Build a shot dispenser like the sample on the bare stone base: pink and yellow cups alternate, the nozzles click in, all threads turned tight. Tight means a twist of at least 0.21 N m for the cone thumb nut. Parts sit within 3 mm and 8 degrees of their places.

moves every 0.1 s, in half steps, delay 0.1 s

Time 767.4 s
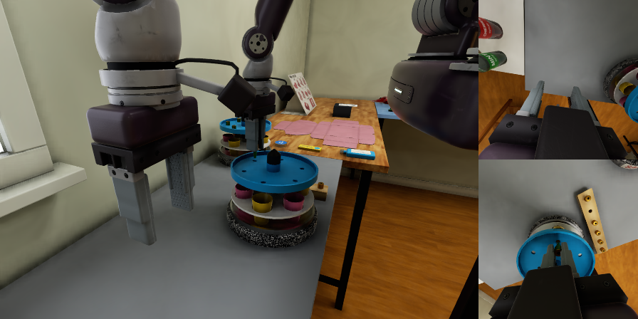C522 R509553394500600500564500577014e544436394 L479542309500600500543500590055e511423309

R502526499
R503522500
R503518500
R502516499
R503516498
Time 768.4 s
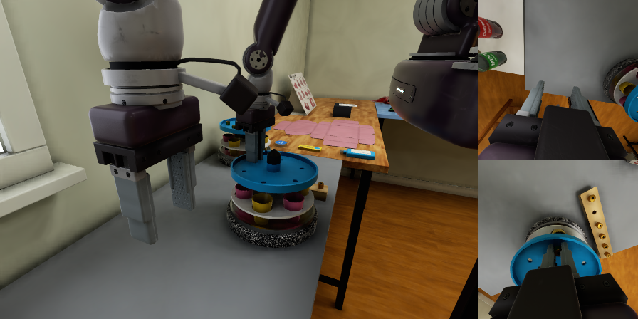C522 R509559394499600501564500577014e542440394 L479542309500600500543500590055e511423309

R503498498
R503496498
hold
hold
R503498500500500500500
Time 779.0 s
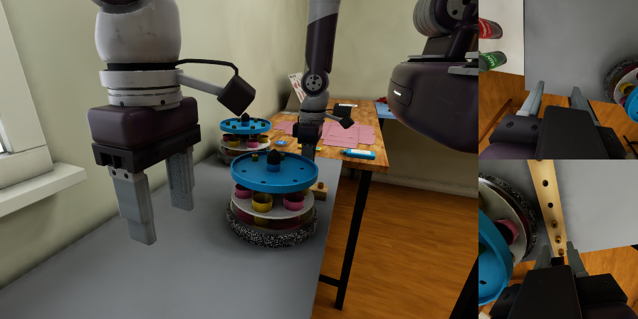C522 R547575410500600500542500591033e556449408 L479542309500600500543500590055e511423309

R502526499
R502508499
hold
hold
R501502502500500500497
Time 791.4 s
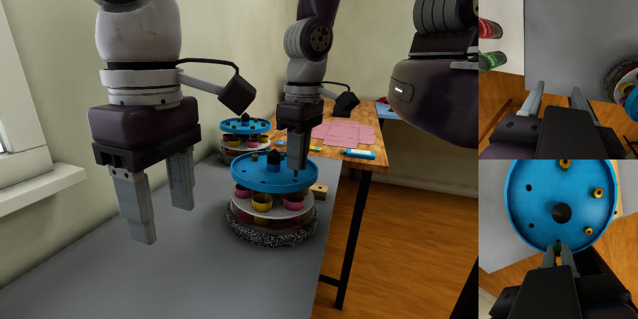C522 R528551366500600500564500577014e553429375 L479542309500600500543500590055e511423309

R507522495
R505526497
R502524499
R503520500
R502516499
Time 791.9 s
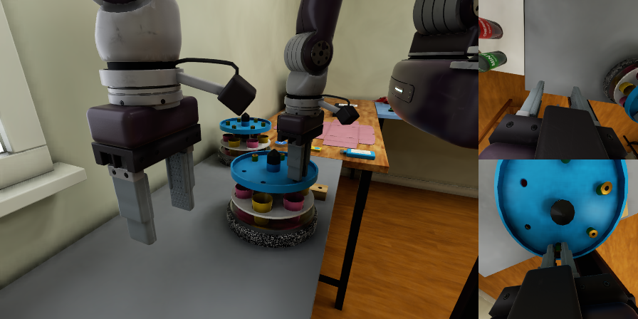C522 R529557366500600500564500577014e550434374 L479542309500600500543500590055e511423309

R502516499
R503514498
R503512498
hold
R503510498
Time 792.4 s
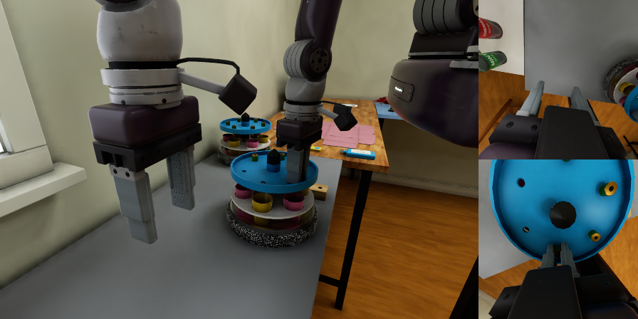C522 R529559366500600500564500577014e549436373 L479541309500600500543500590055e511423309

hold
hold
R503504498
R503500498500500500510
R503500498
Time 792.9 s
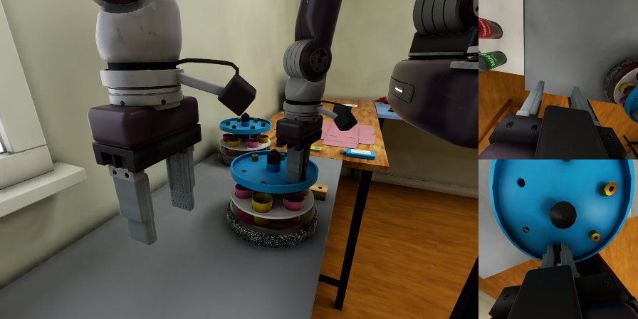C522 R529559366500600500564500577023e549436373 L479542309500600500543500590055e511423309

R503500498
hold
R503496500
R502480503
R499464506
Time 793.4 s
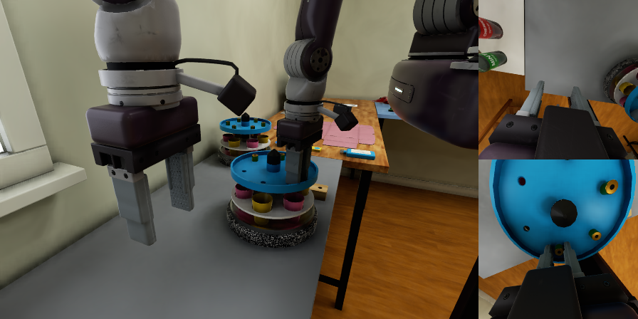C522 R529558365500600500564500577024e550434374 L479542309500600500543500590055e511423309

R498472504
hold
R501500502
hold
R503500500
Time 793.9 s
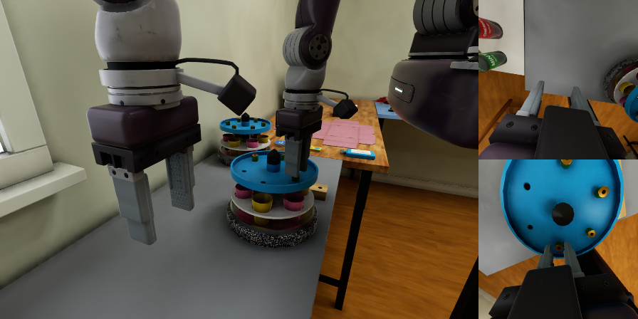C522 R528554366500600500564500577024e551432375 L479542309500600500543500590055e511423309

R503498500500500500476
hold
hold
R503500500
hold
R503508500
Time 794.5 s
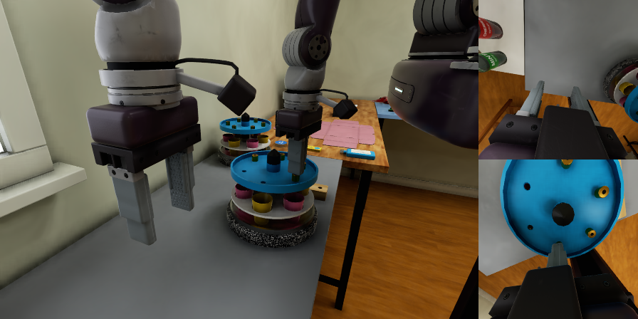C522 R528554366500600500564500577000e551432375 L479542309500600500543500590055e511423309

R504516502
R504516502
R504522502
R504526502
R504526502
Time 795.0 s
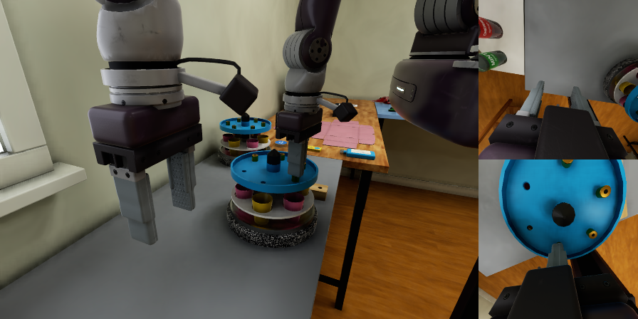C522 R528555366499600500564500577000e550433374 L479541309500600500543500590055e510423309

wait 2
R504512502
R505496504500500500510
R509478513500500500506
R515462529
R524460556500500500508
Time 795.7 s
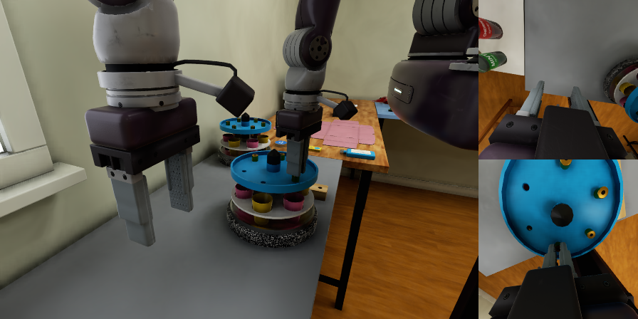C522 R529552368500600500564500577002e553429377 L478542309500600500543500590055e511423309

R532464580500500500515
R523470596
R509478604500500500508
R493488605
R483496605502500499506
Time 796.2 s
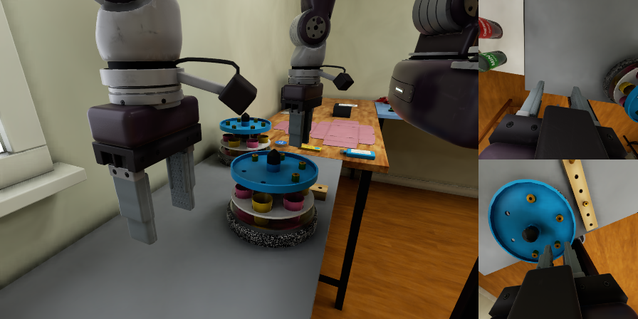C522 R533545391499600499564501577025e557422395 L479541309500600500543500590055e511423309

R473512602
R465528593503500500503
R461548581
R456564567
R454578554
